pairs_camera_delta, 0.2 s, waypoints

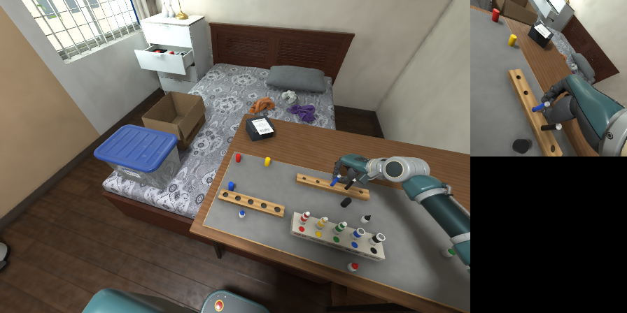R 400 75 682, -1 60 80, -31 -77 56, 7, tips 15 34 125, 24 55 127, 6 57 126, -10 40 66, -21 39 60. Base. Camera 1445, 0 -66 -75

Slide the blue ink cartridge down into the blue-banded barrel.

position x=-1 y=-9 z=-11 grip=-7 thumb thumb_x=+0 thumb_y=+2 thumb_z=-1 index index_x=+0 index_y=-4 index_z=-2 middle middle_x=+0 middle_y=-1 middle_z=-1 little little_x=+0 little_y=+0 little_z=+0
